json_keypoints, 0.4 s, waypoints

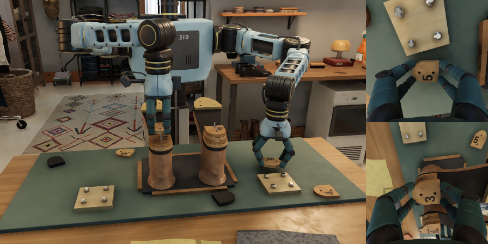R 561 -127 1080, 0 0 -100, -98 20 0, 46, tips 19 -30 131, 19 32 131, -19 34 131, -19 -31 131. L 540 206 926, 0 0 -100, -38 -92 0, 42, tips 18 29 130, 19 -29 131, -19 -31 131, -19 29 131. Base. Camera 1293 -238 1383, -90 21 -37, 23 97 0
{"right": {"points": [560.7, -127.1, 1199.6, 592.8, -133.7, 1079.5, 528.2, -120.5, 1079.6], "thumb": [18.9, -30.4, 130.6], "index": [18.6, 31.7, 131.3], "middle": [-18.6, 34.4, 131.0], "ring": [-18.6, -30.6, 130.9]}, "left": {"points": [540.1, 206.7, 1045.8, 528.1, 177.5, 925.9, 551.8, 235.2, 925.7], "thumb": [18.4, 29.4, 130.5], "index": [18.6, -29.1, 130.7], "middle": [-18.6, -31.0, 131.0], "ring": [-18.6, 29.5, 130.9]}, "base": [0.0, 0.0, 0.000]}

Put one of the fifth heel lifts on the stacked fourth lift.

{"right": {"points": [560.2, -127.0, 1199.7, 585.1, -132.1, 1079.7, 535.1, -121.9, 1079.7], "thumb": [18.7, -25.4, 129.8], "index": [21.6, 26.6, 130.6], "middle": [-15.6, 21.5, 129.0], "ring": [-16.6, -20.6, 129.0]}, "left": {"points": [540.2, 206.5, 1055.0, 530.9, 184.4, 935.0, 548.9, 228.3, 934.9], "thumb": [18.4, 25.4, 130.0], "index": [18.6, -21.0, 129.4], "middle": [-18.6, -20.9, 129.5], "ring": [-18.6, 19.9, 129.3]}, "base": [0.0, -0.1, 0.000]}
